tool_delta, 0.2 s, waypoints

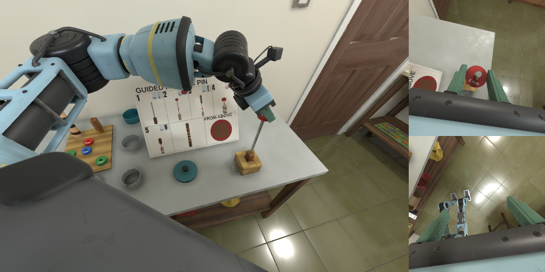R 428 167 -1, 0 100 0, 91 0 -42, 110. L 178 283 347, 61 78 15, 23 0 -97, 38. Base. Head 25 48. Camera 573, 0 74 67, 100 0 0

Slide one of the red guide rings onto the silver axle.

R500500499500500500500 L456500555504500494491 B500500500 E500500
